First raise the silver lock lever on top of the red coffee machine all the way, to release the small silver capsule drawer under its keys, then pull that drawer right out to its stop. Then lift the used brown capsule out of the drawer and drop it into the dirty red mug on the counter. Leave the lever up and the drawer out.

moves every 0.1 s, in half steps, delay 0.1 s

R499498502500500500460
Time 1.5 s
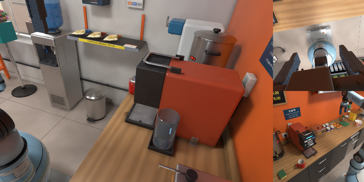C535 R447527324500600500468500405094e354512367

R505502512498494499460
R514508532498486499460
R527516556497476498500
R538524574493468496500
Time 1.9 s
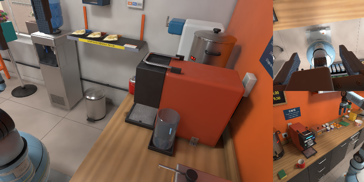C535 R449529329500600499474499403092e353512367

R546530590491460495460
R551532602491456495460
R555536607493454496460
R554536609491452495500
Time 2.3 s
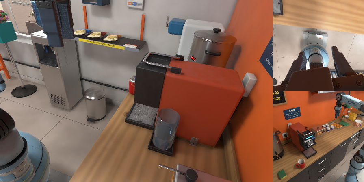C535 R459536348504600494503493400056e352512368

R555536607491452495500
R554536609491452495500
R555536607491454495500
R556534610491454495500
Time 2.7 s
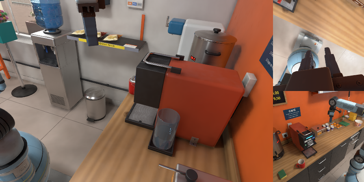C535 R470544370510599489536486408030e356512368

R556534610491452495500
R556536610493452496500
R554536609493452496500
R557536608491452495500
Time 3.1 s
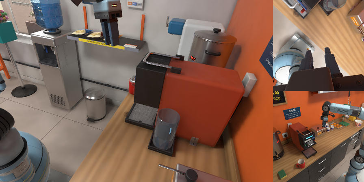C535 R482552393517598488564480426030e366512369

R551532605492456493500
R549530597494458494500
R542526586493462496500
R538524574495468497500
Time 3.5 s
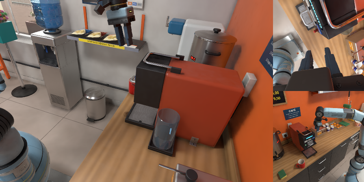C535 R493559414524597489583474451030e378514372

R530518562498474496500
R524514549498478496500
R516510533497486498500
hold
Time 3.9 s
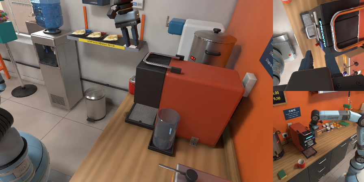C535 R499563426527596490590471468030e387516374

R500496504
hold
hold
R498498499
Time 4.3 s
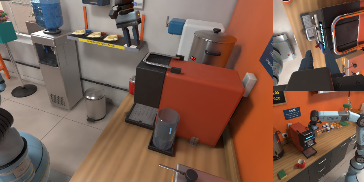C535 R499563427527596490590471469030e389517375

hold
R498496499
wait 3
R514500497504500509500
R531502491506498517500
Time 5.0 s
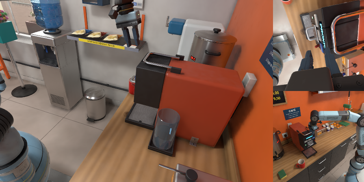C535 R499563427527596490591471469030e389517375

R553508485510498527500
R555508486511500532500
R553520485510500529500
R539530489507500523500
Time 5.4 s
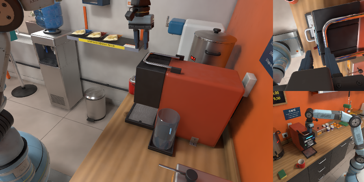C535 R510565424508600497594492468030e405522375

R522536494505500512500
R510540499
R500530500
R500522500
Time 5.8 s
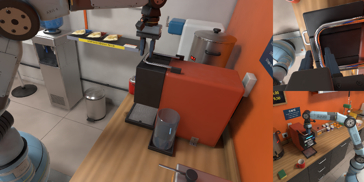C535 R514573423500600500595500468030e415527375

hold
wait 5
R499496502
hold
hold
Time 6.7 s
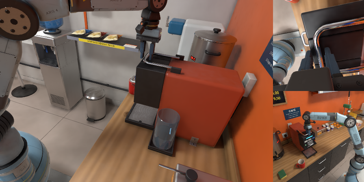C535 R515575423500600500595500468030e415527374

R497498501
hold
R497498501500500500470
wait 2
R500496500
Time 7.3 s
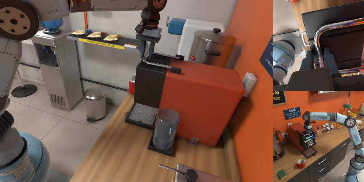C535 R514575423500600500595500468022e415527374

hold
hold
R495490501
R496478502498500499500
